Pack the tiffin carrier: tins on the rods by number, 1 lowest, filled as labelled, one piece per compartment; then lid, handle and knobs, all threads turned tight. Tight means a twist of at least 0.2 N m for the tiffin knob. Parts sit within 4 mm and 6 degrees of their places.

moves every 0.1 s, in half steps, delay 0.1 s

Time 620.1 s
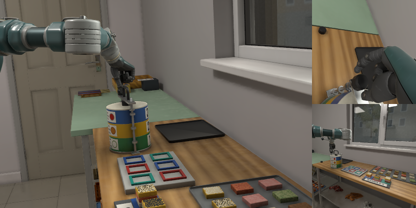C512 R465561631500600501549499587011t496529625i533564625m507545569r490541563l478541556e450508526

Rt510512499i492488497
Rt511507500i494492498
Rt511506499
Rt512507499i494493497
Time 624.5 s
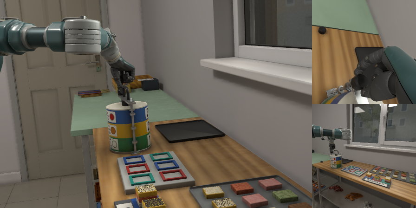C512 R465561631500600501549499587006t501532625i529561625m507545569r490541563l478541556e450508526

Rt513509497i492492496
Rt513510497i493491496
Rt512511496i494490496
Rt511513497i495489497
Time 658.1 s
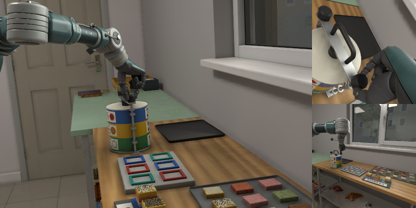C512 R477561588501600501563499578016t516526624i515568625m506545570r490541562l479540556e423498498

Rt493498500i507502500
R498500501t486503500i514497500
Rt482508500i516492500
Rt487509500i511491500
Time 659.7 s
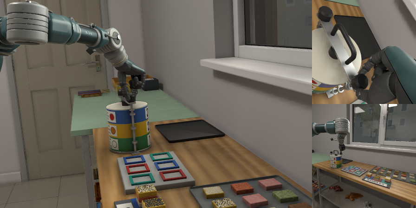C512 R477561589501600501563499578013t512527624i518566625m506545570r490541562l479540556e423498498

Rt504499500i498502500
Rt503496500i499505500
Rt501496500i499505500
Rt496497500i504503500
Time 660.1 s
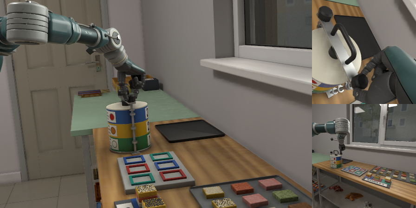C512 R477561589501600501563499578019t517524624i515570625m506545570r490541562l479540556e423498498

Rt487501500i511499500
Rt482506500i516495500
Rt484509500i515492500
Rt493510499i507491499
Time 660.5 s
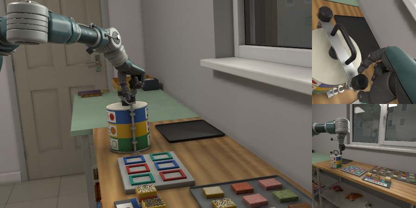C512 R477561589501600501563499578016t502526625i528568625m506545570r490541562l479540556e423498498

Rt503512499i498489498
Rt510513499i493487497
Rt512508500i493491498
hold
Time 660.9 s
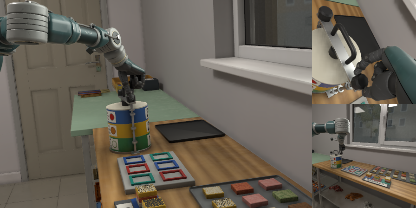C512 R477561589501600501563499578003t499534624i531560625m506545570r490541562l479540556e423498498

Rt512507499i494492497
Rt512508498i494492496
Rt513509497i493492496
Rt513509497i492492496
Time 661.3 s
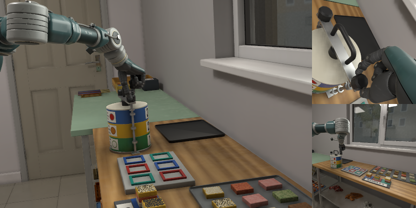C512 R477561589501600501563499578009t504530625i526563625m506545570r490541562l479540556e423498498

Rt513511496i492491496
Rt512512496i493490496
Rt511514496i496489497
Rt506500499i497501500
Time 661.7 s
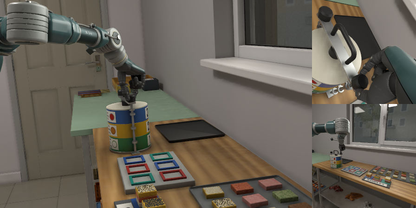C512 R477561589501600501563499578014t512527624i517566625m506545570r490541562l479540556e423498498

Rt503498499i498503500
Rt502496499i498505500
Rt498497500i501504500
Rt491499500i508501500
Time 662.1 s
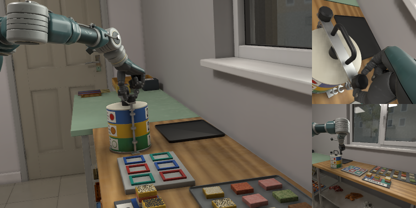C512 R477561589501600501563499578019t516524624i514570625m506545570r490541562l479540556e423498498

R498500501t484504500i515496500
Rt483509500i517492500
Rt489510500i510491500
Rt499511500i501490499
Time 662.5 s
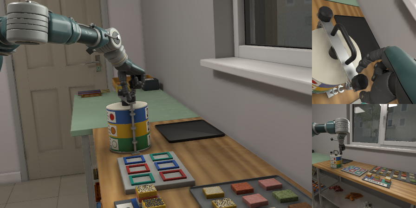C512 R477561589501600501563499578013t499528624i531566625m506545570r490541562l479540556e423498498

Rt507512499i494488497
Rt511512499i493488497
Rt511508499i494491497
Rt512507499i494492497
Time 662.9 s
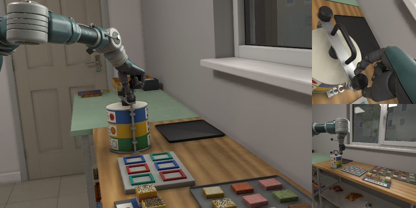C512 R477561589501600501563499578004t499534624i530561625m506545570r490541562l479540556e423498498

Rt512507499i493492497
Rt513508498i493492496
Rt513509497i492491496
Rt514511497i493491496
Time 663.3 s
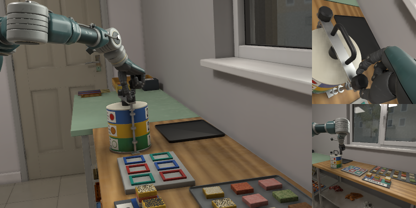C512 R477561589501600501563499578010t503530624i525564625m506545570r490541562l479540556e423498498

Rt514512496i493489496
Rt512513496i495488496
Rt510514496
Rt504499500i498502500
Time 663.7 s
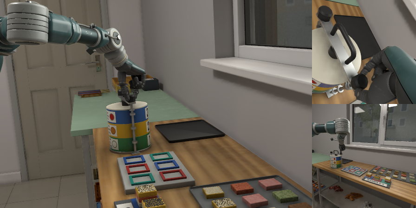C512 R477561589501600501563499578014t514527624i516567625m506545570r490541562l479540556e423498498

Rt502496499i499505500
Rt500496500
Rt494498500i505502500
Rt486502500i513498500
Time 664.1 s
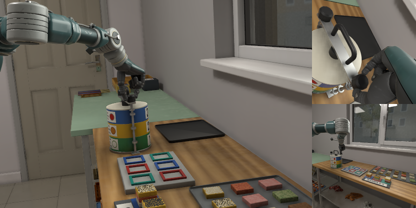C512 R476561589501600501563499578020t516523624i514571625m506545570r490541562l479540556e423498498

Rt482507500i517493500
Rt486510500i513491500
Rt495510500i505491499
Rt505512499i497489498
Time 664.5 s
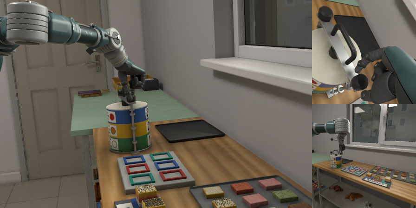C512 R477561589501600501563499578008t497531624i532563625m506545570r490541562l479540556e423498498

Rt510513499i493488497
Rt512508500i494491498
Rt511507499i494492497
Rt512507499i494492497
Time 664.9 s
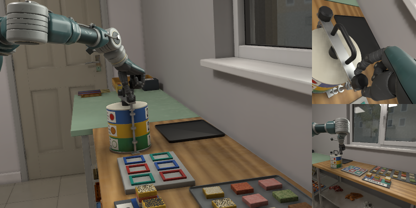C512 R477561589501600501563499578005t500533625i530560625m506545570r490541562l479540556e423498498

Rt512508497i493492496
Rt512509497i492492496
Rt512510496i492492496
Rt512511497i493491497
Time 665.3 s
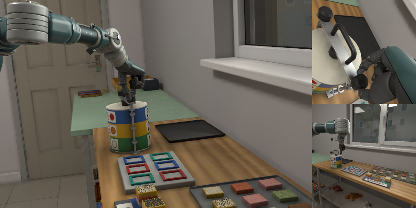C512 R477561589501600501563499578011t506529624i523564625m506545570r490541562l479540556e423498498

Rt512513496i495490497
Ri497489497
Rt504500499i497502500
Rt502497499i498504500
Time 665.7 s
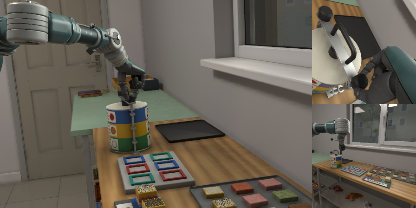C512 R477561589501600501563499578014t515527624i515566625m506545570r490541562l479540556e423498498

Rt501496500i499506500
Rt497497500i503504500
R498500501t490500500i510500500
Rt483505500i515495500
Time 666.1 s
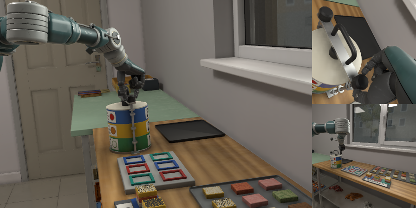C512 R476561589501600501563499578020t515523624i516572625m506545570r490541562l479540556e423498498

Rt483508500i515492500
Rt491509500i509491500
Rt501511500i500490499
Rt509513499i494488497
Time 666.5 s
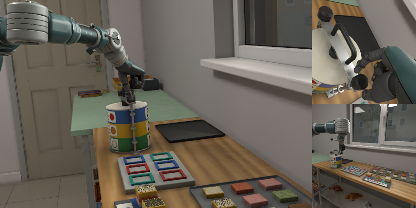C512 R477561589501600501563499578008t497531624i533563625m506545570r490541562l479540556e423498498

Rt510512498i492488496
Rt511508499i494492497
Rt511507499i494492497
Rt512507499i494492497
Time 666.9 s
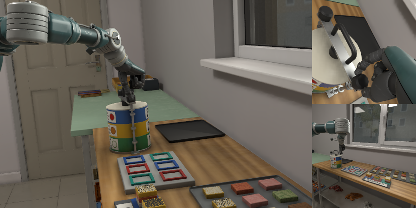C512 R477561589501600501563499578005t500533624i529561625m506545570r490541562l479540556e423498498

Rt513508498i493492497
Rt513509497i492492496
Rt513510496i492491496
Rt512512496i493490496
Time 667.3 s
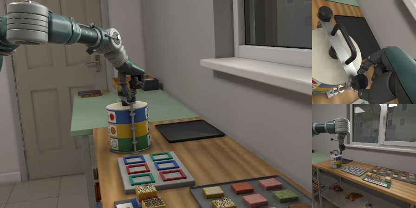C512 R477561589501600501563499578013t509528624i521565625m506545570r490541562l479540556e423498498

Rt511513496
hold
Rt504499499i499503500
Rt502496499i499506500
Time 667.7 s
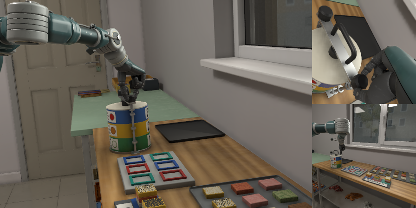C512 R477561589501600501563499578014t516526624i515566625m506545570r490541562l479540556e423498498

Rt499497500i500505500
Rt492499500i507502500
Rt485503500i514497500
Rt482508500i516493500
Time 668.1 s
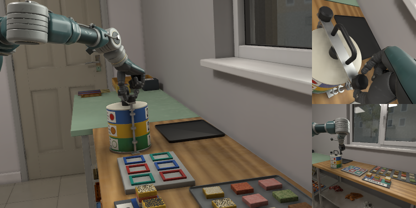C512 R477561589501600501563499578019t509524624i522571625m506545570r490541562l479540556e423498498

Rt487509500i511491500
Rt497510500i503490499
Rt507512499i496488498
Rt511513499i493488497
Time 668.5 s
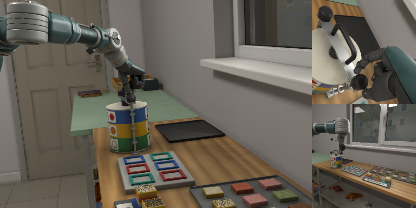C512 R477561589501600501563499578005t498533624i532561625m506545570r490541562l479540556e423498498

Rt512508499i494491497
Ri494491497
Rt512508499i493492497
Rt512508498i492492496
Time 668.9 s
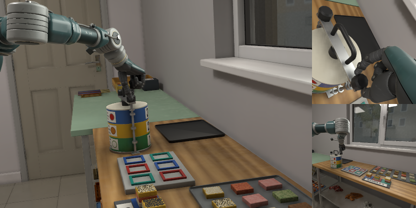C512 R477561589501600501563499578006t501532624i529561625m506545570r490541562l479540556e423498498

Rt514509497i492492496
Rt514510497i492491496
Rt514512496i493489496
Rt512513496
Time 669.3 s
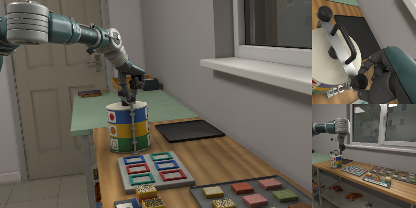C512 R477561589501600501563499578013t508528624i520566625m506545570r490541562l479540556e423498498

Rt510514496i498488497
Rt504500499i498501500
Rt502497499i499504500
Rt500496500i499505500
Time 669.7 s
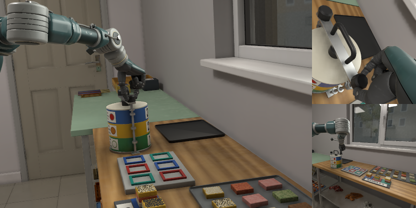C512 R477561589501600501563499578017t516525624i515569625m506545570r490541562l479540556e423498498

Rt496497500i504503500
Rt488501500i511499500
Rt482506500i516494500
Rt484509500i515492500
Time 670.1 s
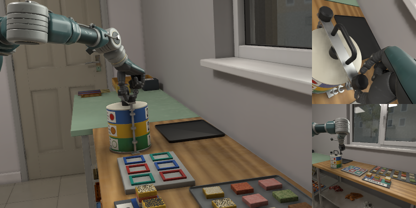C512 R477561589501600501563499578019t509524624i522571625m506545570r490541562l479540556e423498498

Rt493510500i507491499
Rt503512499i498489498
Rt510513499i493487497
Rt512508500
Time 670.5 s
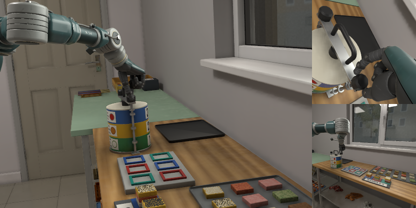C512 R477561589501600501563499578004t498534624i531560624m506545570r490541562l479540556e423498498

Ri494492498
Rt512507499i494492497
Rt512508498i493492496
Rt512509497i492492496
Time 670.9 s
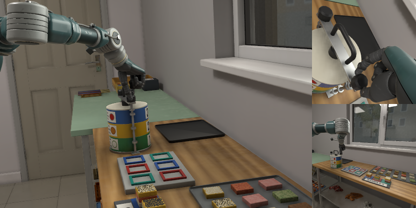C512 R477561589501600501563499578007t503531625i528562625m506545570r490541562l479540556e423498498

R496500501t513510497i492492496
Rt513511496i493491496
Rt512512496i494490497
Rt510513496
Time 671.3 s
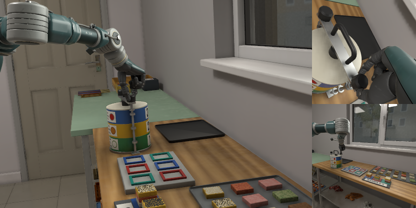C512 R477561589501600501563499578013t510528624i520566625m506545570r490541562l479540556e423498498

Rt505500499i497501500
Rt503497499i498504500
Rt502496500i499505500
Rt498497500i501504500
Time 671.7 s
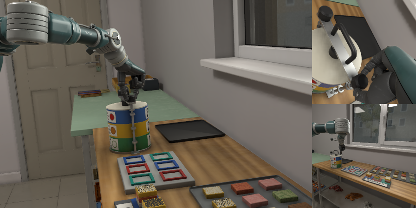C512 R477561589501600501563499578017t516525624i515569625m506545570r490541562l479540556e423498498

Rt490499500i508501500
Rt484504500i515496500
Rt483508500i516492500
Rt489509500i510491500
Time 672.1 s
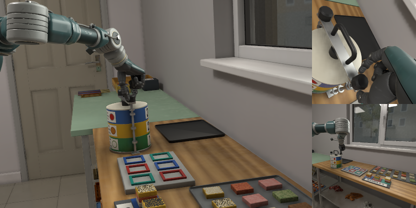C512 R477561589501600501563499578015t502526624i529568625m506545570r490541562l479540556e423498498

Rt499511500i501490499
Rt507513499i494488497
Rt511513498i493488496
Rt511508499i494492497
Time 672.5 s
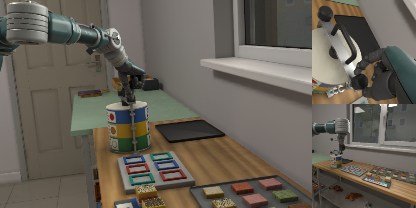C512 R477561589501600501563499578003t499534624i530560625m506545570r490541562l479540556e423498498

Rt511507499i494492497
Rt512507499i493492497
Rt513508498i493492496
Rt513509497i492492496
